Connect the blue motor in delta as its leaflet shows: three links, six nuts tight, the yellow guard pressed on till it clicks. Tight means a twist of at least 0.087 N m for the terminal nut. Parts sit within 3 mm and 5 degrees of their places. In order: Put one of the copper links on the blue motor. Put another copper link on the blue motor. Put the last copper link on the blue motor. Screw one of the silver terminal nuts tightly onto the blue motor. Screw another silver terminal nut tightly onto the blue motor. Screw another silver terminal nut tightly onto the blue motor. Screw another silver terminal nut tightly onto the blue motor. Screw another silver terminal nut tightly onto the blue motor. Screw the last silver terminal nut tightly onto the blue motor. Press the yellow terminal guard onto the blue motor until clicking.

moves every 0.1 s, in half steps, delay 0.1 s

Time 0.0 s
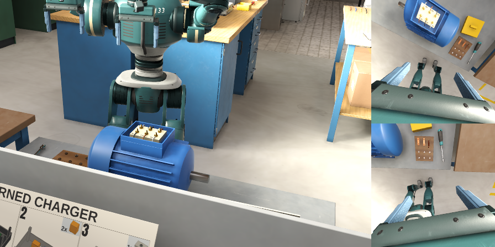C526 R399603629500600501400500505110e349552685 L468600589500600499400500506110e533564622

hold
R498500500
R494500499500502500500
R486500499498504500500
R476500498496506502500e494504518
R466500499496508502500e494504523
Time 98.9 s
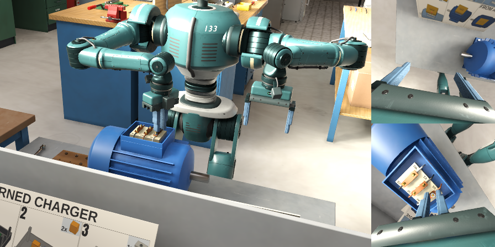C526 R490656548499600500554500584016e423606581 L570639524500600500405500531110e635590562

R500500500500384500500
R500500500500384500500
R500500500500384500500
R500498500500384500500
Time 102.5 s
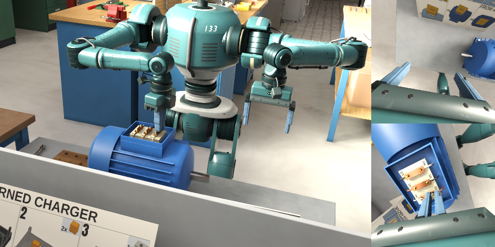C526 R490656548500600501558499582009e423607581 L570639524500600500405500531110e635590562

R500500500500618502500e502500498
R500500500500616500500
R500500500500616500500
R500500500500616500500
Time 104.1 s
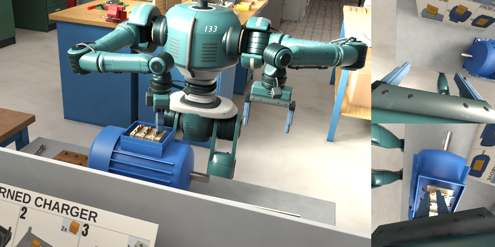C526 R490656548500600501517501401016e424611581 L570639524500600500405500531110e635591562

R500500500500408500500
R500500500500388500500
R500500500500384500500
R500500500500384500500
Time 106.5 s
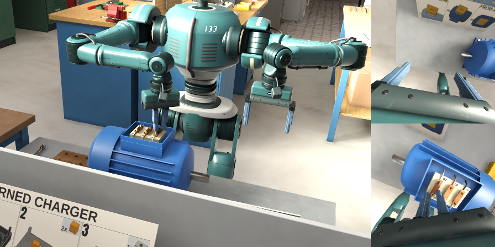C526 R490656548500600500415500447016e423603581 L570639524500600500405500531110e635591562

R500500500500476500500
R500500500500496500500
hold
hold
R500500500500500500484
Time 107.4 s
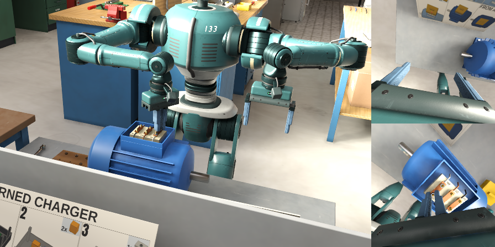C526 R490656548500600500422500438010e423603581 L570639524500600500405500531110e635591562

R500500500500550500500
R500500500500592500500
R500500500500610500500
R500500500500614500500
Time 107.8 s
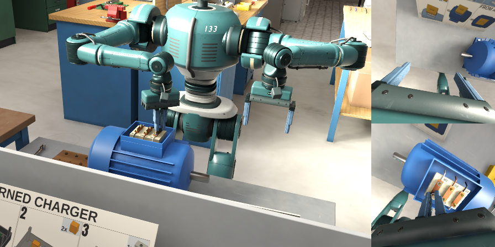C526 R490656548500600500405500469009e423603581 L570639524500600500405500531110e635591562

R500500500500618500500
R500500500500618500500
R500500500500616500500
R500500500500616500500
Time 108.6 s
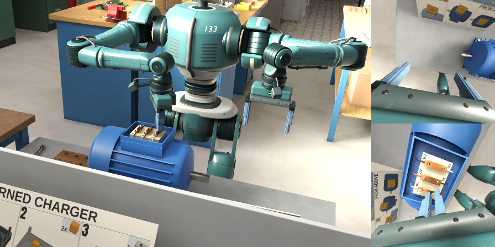C526 R490656548500600501486499599009e423606581 L570639524500600500405500531110e635591562

R500500500500618502500
R500500500500618502500
R500500500498616500500
R500500500498616500500e498502502
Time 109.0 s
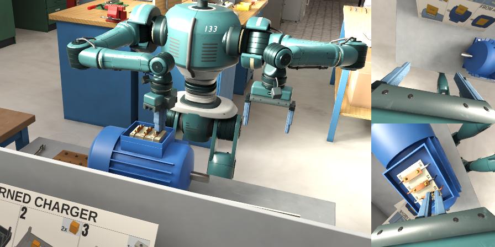C526 R490656548500600501575500567009e423608581 L570639524500600500405500531110e635591562

R500502500500616500500
R500502500500616500500
R500502500500616500500
R500502500500616500500
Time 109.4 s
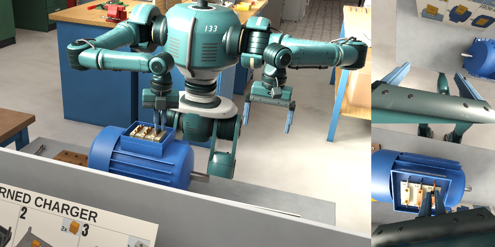C526 R490656548500600500600500497009e423608581 L570639524500600500405500531110e635590562

R500502500500618500500
R500502500500616500500
R500502500500616500500
R500502500500610500500
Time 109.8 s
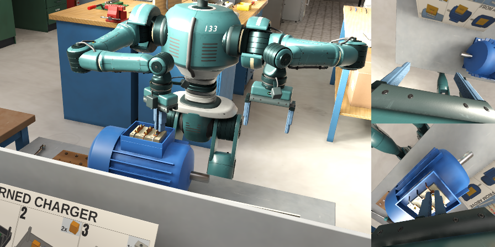C526 R490656548500600500554500416009e424611581 L570639524500600500405500531110e635590562

R500502500500570500500
R500502500500526500500
R500502500500506500500
hold
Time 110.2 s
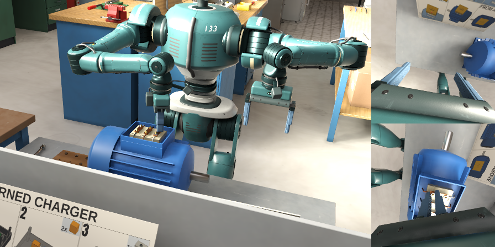C526 R490656548500600500515500401010e424612581 L570639524500600500405500531110e635590562

hold
R500502500500500500510
R500502500500500500507
R500500500
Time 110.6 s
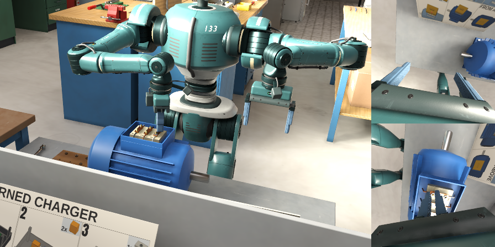C526 R490656548500600500514500401015e424612581 L570639524500600500405500531110e635590562

hold
R500496500
R500486500
R496476504500498500500
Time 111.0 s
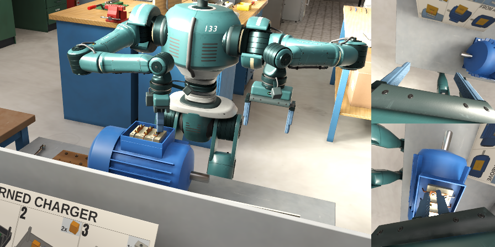C526 R490656548500600500514500401017e424612581 L570639524500600500405500531110e635590562

R470472515500490500500
R441472530500482500500
R417478542500476500500
R407486549500472500503
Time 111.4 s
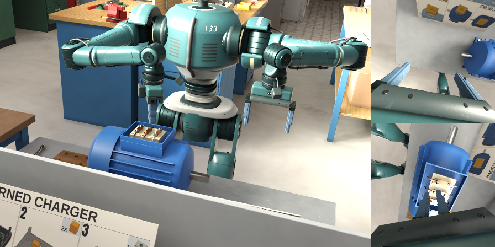C526 R482650552500600500524500403017e418609585 L570639524500600500405500531110e635590562

R402488550502472500500
R402490550502470500500
R402490550500470500500
R402490550500470500500
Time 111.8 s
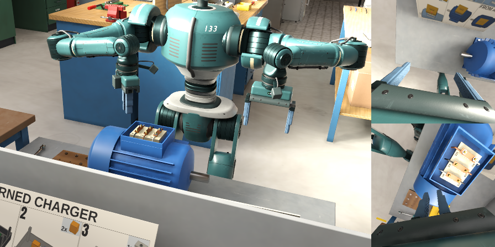C526 R458647565500600500547500412020e398607608 L570639524500600500405500531110e635590562

R402496550502470500500
R404506551502468500500
R407522547500466502500
R411542543500464502500
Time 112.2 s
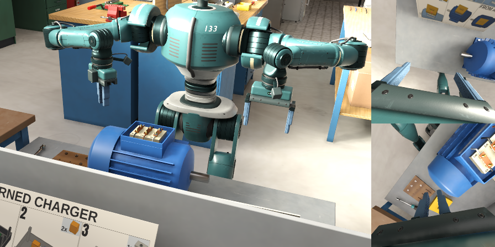C526 R440647574501600500564500423020e391606626 L570639524500600500405500531110e635590562

R424566537502466500500
R439584528502466500500
R456596520500468502500
R469602513500472502500
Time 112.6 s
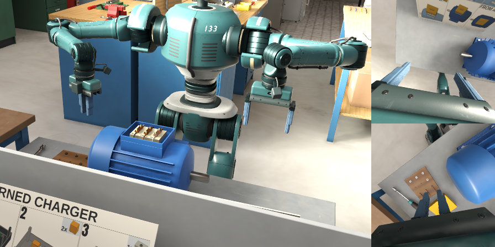C526 R424663581501600501581500442020e388606645 L570639524500600500405500531110e635590562

R477606510500476500500
R479608506498476500500e502516500
R481606506498476502500
R481604506500476502500
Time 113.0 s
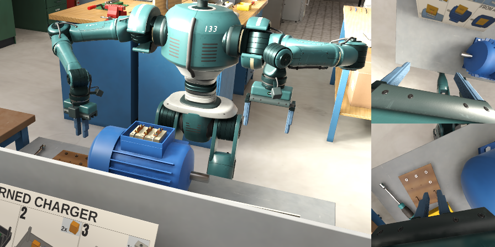C526 R419686583500600501591500458020e389610648 L570639524500600500405500531110e635591562

R487596505500482500500
R492582503500490500500
R496558502
R500538500
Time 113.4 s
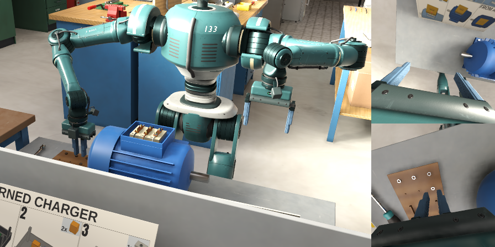C526 R417706584500600501595500469020e390616645 L570639524500600500405500531110e635591562

R500518500498500500500
hold
hold
hold
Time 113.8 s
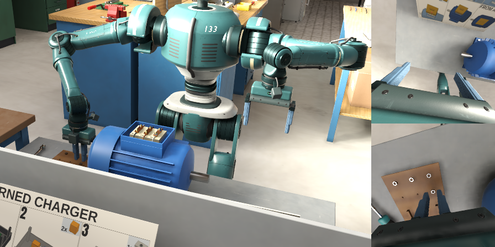C526 R417709584500600501595500469020e390618644 L570639524500600500405500531110e635591562

R500504498
R500512498
R500518500
R498518500
R500516500
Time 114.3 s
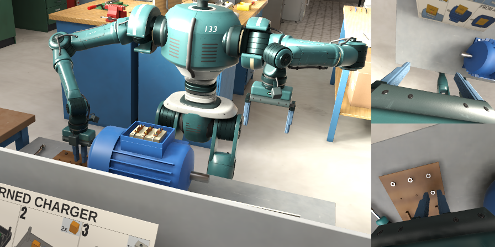C526 R417711584500600501595500469020e391619643 L570639524500600500405500531110e635591562

R500514500
hold
R500502500
R500500500500500500480
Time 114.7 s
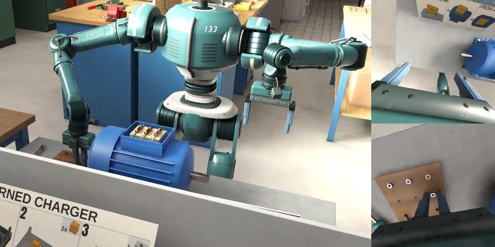C526 R417714584500600501595500469020e391620643 L570639524500600500405500531110e635591562

hold
hold
hold
hold
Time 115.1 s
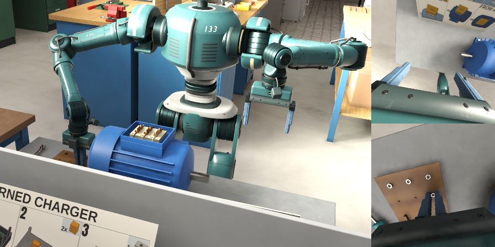C526 R417714584500600501595500469010e391620643 L570639524500600500405500531110e635591562

hold
R500488500
R500472500
R500450500500498500500
R500430500500496500500
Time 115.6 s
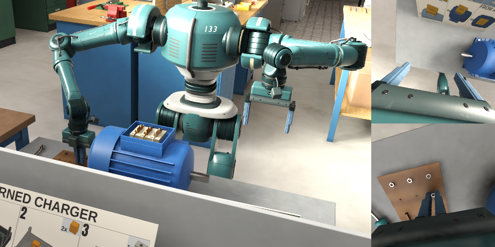C526 R417711584500600500595500469009e391619643 L570639524500600500405500531110e635591562

R500412500500490500500
R500400500500486500500
R500394498500482500500
R500396498502482498500
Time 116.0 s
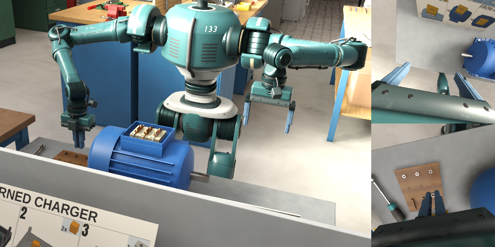C526 R417693584500600500597500476009e389612649 L570639524500600500405500531110e635591562

R500396500502482498500
R502394498502480500500
R509396495500470500500e498474498
R519398488500458500500e498480482
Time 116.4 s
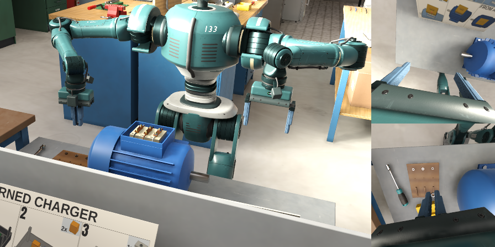C526 R417670584500600500599500490009e388606652 L570639524500600500405500531110e635591562

R532408477502436500500e496490459
R547422469502416500500e496496441
R556444461500406500500
R560464460500404500500
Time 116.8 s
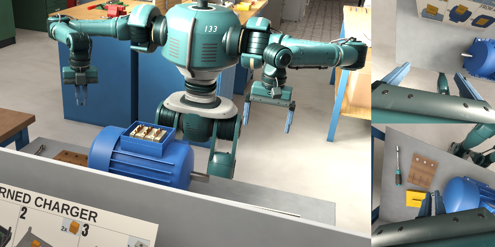C526 R423650579500600500594500535009e388602645 L570639524500600500405500531110e635591562

R565480458502402500500
R567490457502400498500
R567498457500400498500
R565502456498400500500
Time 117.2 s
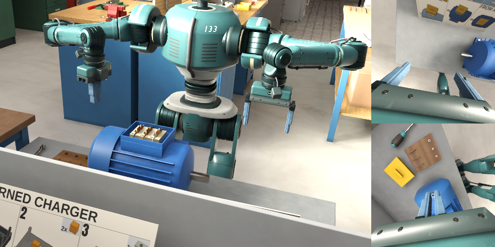C526 R437645571500600501545499589009e390604627 L570639524500600500405500531110e635591562

R567504457498400500500e530500423
R567504457500400500500
R567506457500400500500
R567506457500400500500
